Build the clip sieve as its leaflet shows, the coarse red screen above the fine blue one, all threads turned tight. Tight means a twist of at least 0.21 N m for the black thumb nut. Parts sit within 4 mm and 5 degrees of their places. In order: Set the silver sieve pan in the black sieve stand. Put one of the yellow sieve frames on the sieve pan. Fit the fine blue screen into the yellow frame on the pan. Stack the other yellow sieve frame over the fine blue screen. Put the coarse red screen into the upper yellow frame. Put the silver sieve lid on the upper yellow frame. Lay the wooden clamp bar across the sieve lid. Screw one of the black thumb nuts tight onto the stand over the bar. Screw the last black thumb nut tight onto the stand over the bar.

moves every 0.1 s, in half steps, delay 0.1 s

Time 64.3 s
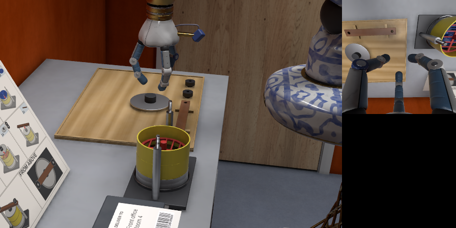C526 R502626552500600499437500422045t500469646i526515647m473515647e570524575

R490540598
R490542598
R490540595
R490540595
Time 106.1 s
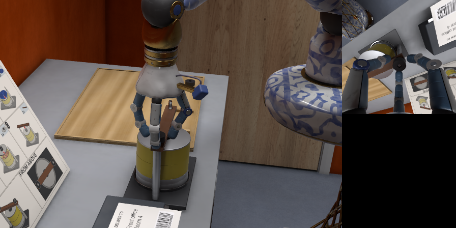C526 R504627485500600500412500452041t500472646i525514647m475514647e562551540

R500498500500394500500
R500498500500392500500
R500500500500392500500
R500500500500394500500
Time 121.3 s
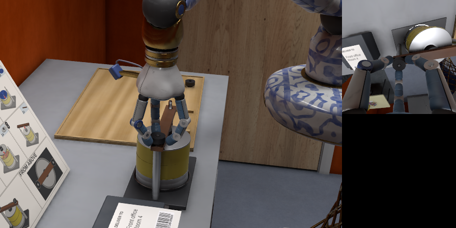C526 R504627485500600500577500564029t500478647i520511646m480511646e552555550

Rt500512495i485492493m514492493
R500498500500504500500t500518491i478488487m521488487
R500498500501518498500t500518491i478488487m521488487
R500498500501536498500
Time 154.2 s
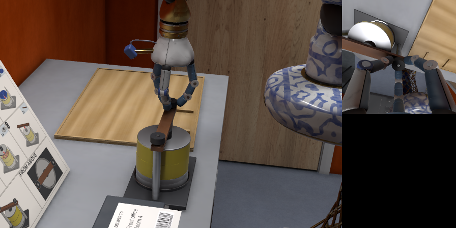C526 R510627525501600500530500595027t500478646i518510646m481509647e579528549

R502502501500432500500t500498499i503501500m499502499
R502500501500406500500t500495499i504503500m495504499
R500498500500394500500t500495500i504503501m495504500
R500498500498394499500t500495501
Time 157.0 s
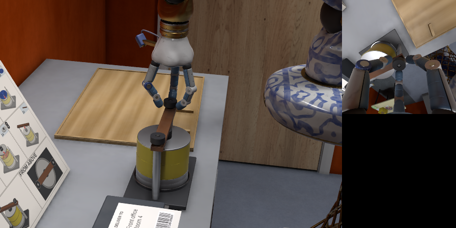C526 R510627525500600500591500542033t500476646i521513646m479512646e560530580

R500500500500468500500i496497500m504498500
Rt500501499i498498499m502499499
Rt500507497i491494496m510494496
R502500501500500500500t500513494i483490491m517490491
Rt500516492i480488488m520488488
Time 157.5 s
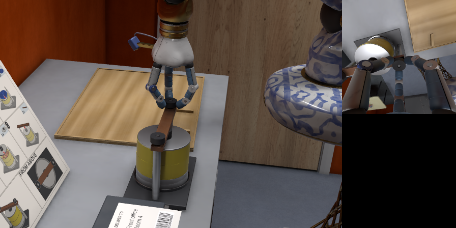C526 R510627526500600500580500559026t500479646i518511646m482511646e559532582

R500498500500502500500
R500498500499516502500m519489489
R500498500499536502500
R500498500500566500500t500515493i481490489
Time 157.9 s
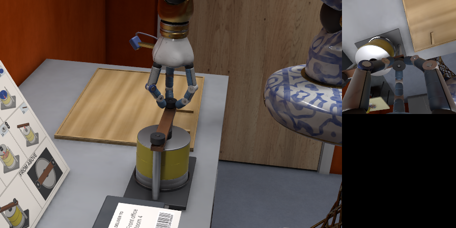C526 R510627526500600500585501552024t500480645i517510646m483510646e559531582

R500498500500592500500
R500498500500602500500
R500498500500604500500
R500498500500604500500
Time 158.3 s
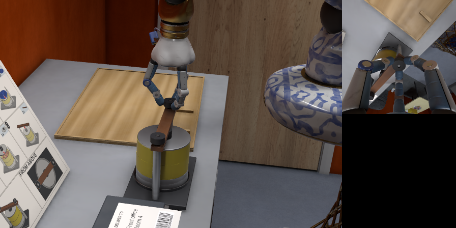C526 R510627526499600500599501486024t500480645i517510646m483510646e562529578

R500498500500604500500
R500498500500604500500
R500498500500604500500
R500498500500602500500
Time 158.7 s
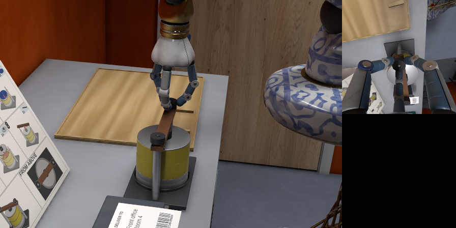C526 R510627525499600500559501419024t500480645i517510646m483510646e565527573

R499498502500602500500
R500500503498604499500
R502500501498604499500m518487489
R502498501501604498500
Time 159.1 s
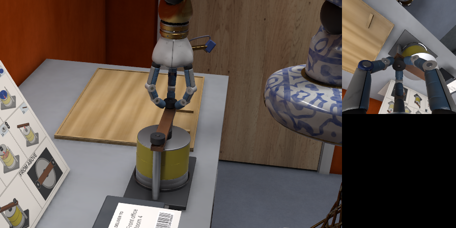C526 R510627526500600500484500401024t500480645i518510646m483511646e568527569

R500498500501604498500
R500500503500604500500
R500500503500604500500
R500500503500604500500
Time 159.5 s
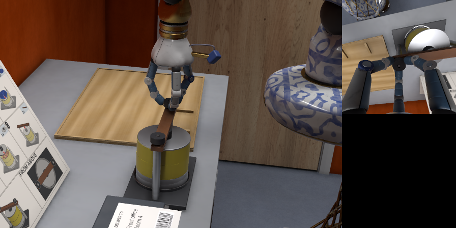C526 R510627525500600500419500442024t500480645i517510646m482510646e570526564

R500500503500606500500
R500500503500604500500
R500500503500604500500
R500500503500604500500
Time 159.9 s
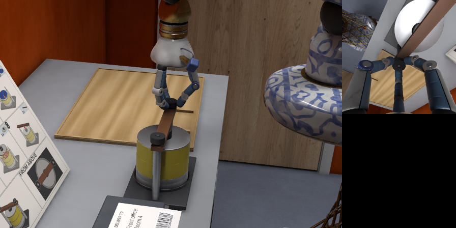C526 R510627525500600500402500517024t500480645i517510646m482509645e573526560

R500500503500604500500
R500500503501604498500
R500500503501604498500m519490489e515506471
R500500503500604500500
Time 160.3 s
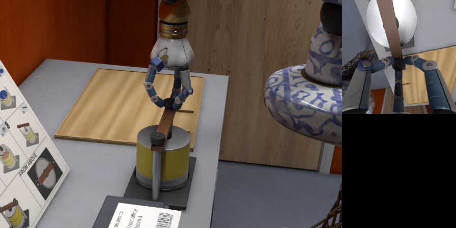C526 R510627525501600499444501583024t500480646i517510646m483509645e575527556

R502500501502604501500
R500500503502604501500
R500500503500596500500t500512495i485492493m514492493
R500500503500556500500t500504499i495497498m505497498
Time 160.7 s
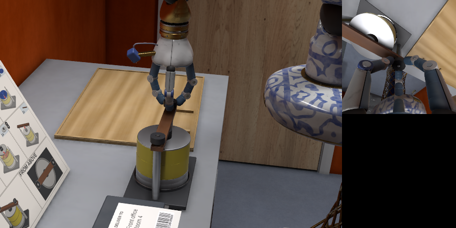C526 R510627525500600499518501598024t500480646i517510645m483509645e579528550

R500500503500512500500t500499500i501500500m500501500
R500500503500480500500i501501500m499501500
R500502500501460498500t500499500i502501500m499501500
R500500500501432498500t500499500i502501500m498502500
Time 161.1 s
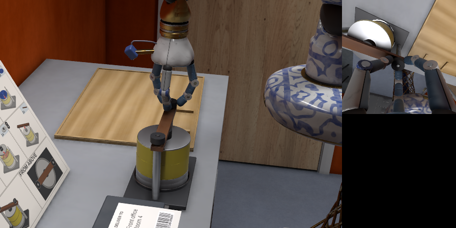C526 R510627526500600499523501597028t500477646i518510646m481510646e579528549

R500500500500406500500t500496499i505503500m496503500
R500500500499394502500t500494499m496503500
R500498500499394502500t500495500i504503501m496503501
R500498500500392500500t500498501
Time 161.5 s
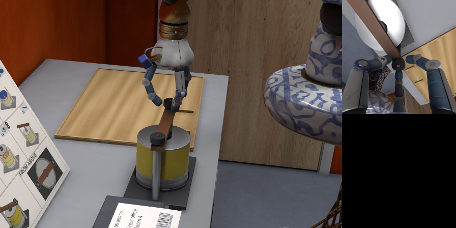C526 R510627526500600500455500589037t500472646i522513646m478513646e577527553

R500500500500392500500
R500500500500394500500
R502498501500394500500i501500500
R500498500500394500500
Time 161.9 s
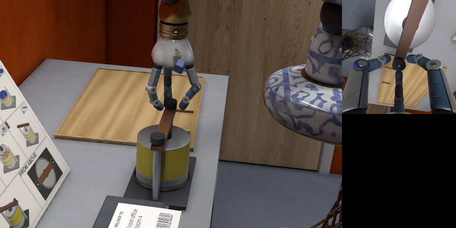C526 R510627526500600500404500528040t500472647i524514647m476514647e574526558

R500500500500392500500
R500500500500392500500
R500498500500394500500
R500498500500394500500
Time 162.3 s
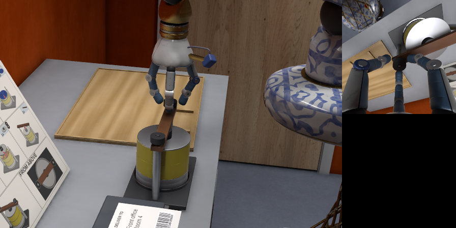C526 R510627526500600500414500449040t500472647i525514647m476514647e571526563

R500500500500392500500
R500500500500394500500
R500500500500394500500
R500500500500394500500
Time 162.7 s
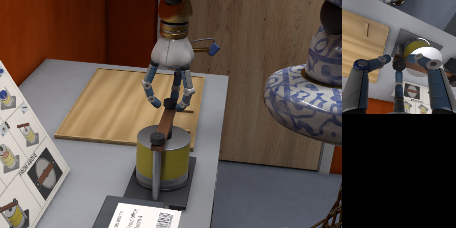C526 R510627526500600500478500402040t500472647i525514647m476514647e569527568

R500500500502392501500e491502514
R500498500502394501500
R501498498500392500500
R500500500500394500500
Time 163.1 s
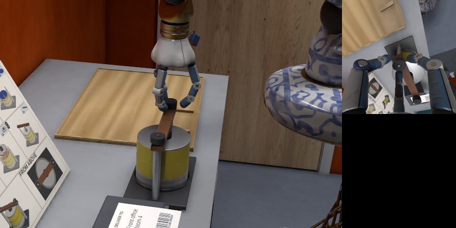C526 R510627525500600501557501418040t500472647i525514647m476514647e566527571

R500500500500394500500
R502500501500394500500
R500500503500392500500t500503500i497499500m503498500
R499498502500392500500t500505500i495497500m505497500
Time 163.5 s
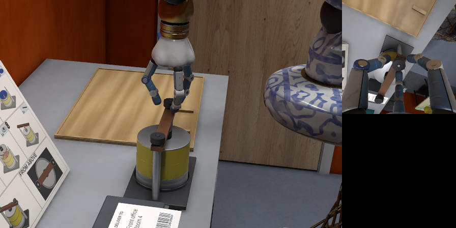C526 R510627526500600500599500485040t500472647i525514647m476514647e563529576

R498498499500398500500t500505500
R500500500500418500500t500505500i495497500m505497500
R500500500499440502500t500501500i499499500m501499500
R500500500499468502500t500505498i493496497m507496497
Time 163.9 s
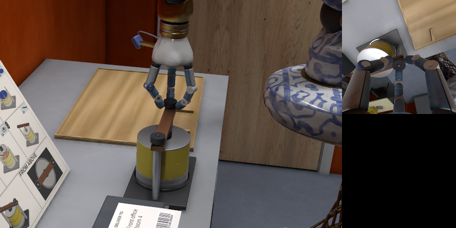C526 R510627526500600500586500552029t500478647i520511647m481511647e559531581

R500500500500490500500t500510495i487492493m514492493
Rt500509496i488493494m513494494
R500498500t500510496i486492493m515493493
Rt500510496m516493492
Ri486492493
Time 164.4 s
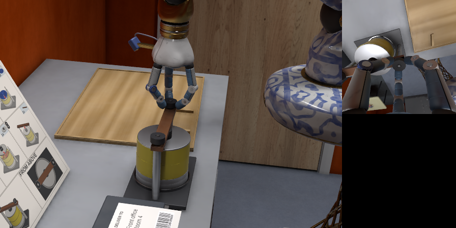C526 R510627526500600500581500559025t500480645i518510646m482509646e559532582

hold
R502496501
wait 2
R500496500500516500500t500514494i481489490m520491490
R500496500500538500500t500516492i478488487m523489487
R502496501500566500500t500515494i480489489m521490489
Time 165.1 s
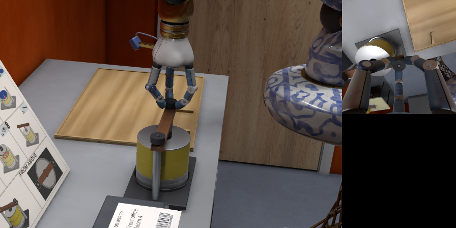C526 R510627526500600500586500552024t500480645i518510646m483510646e559531582

R500496503500590500500t500516493i477489487m521487487
R500496503501598498500t500514494i479491489m518488489
R500498503501600498500t500516492i477490487m520487487
R502498501500602500500t500517491i476489486m522486486
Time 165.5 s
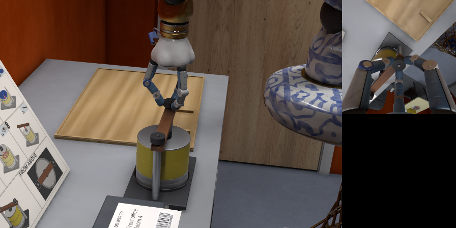C526 R510627525500600500599500487024t500480646i518509646m483510646e562530578

R502496501500602500500i476489486
R502496501500602500500
R502498501500600500500
R502498501498602499500
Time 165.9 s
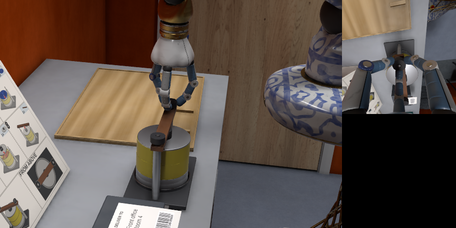C526 R510627526500600500562500422023t500481645i518509646m483510646e565528573

R502496501498602499500
R502498501500600500500
R502498501500600500500
R502498501500602500500t500516492i475490486m521485486
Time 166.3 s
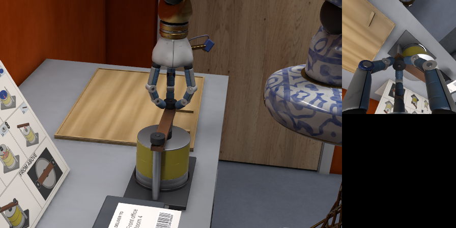C526 R510627526500600500490500400023t500481645i518509646m483510646e567527569

R502498501500602500500
R502498501500600500500
R500498500500600500500
R500498500500600500500
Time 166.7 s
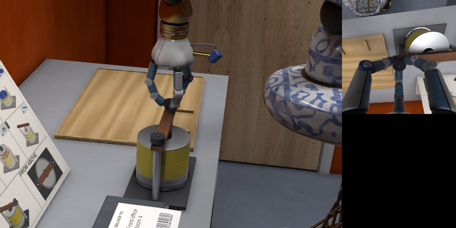C526 R510627526500600500423500436023t500481645i517510646m483510646e570526565

R500498503500600500500e514500476
R500498503500600500500
R500498503500598500500
R500498503500580500500
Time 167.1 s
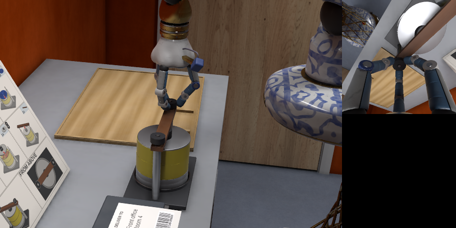C526 R510627526500600500400500507023t500481645i518509646m484510646e573526560

R500498500500560500500
R500498500500552500500i473493486m518482487
R499498502500546500500
R500498500500536500500i471496485m516480487
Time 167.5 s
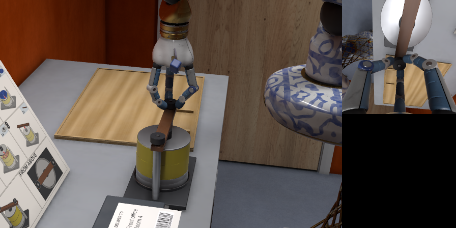C526 R510627526500600500414500550023t500481645i520506646m486512646e575526557

R499498502500524500500
R500500500500492500500
Rt501516492i470498485m515479487
hold
